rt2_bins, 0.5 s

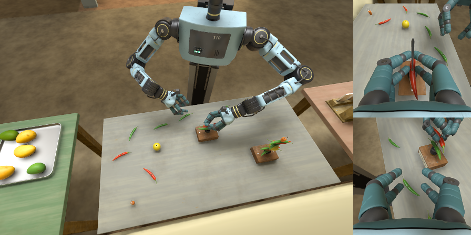R 380 -66 976, -6 76 -64, 100 8 0, 38, tips 19 -27 131, 19 27 131, -19 27 131, -19 -27 131. L 460 74 982, 30 -77 -56, -93 -36 0, 0, tips 19 6 130, 19 -7 130, -19 -12 131, -19 13 131. Base. Camera 889 -2 1719, -51 -11 -86, -21 98 0

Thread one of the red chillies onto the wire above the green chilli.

0 128 128 128 128 128 128 167 128 128 128 128 128 128 128 128 128 128 128 128 128 128 118 128 128 128 255 128 128 128 128 128 128 128 128 128 128 128 128 128 128 128
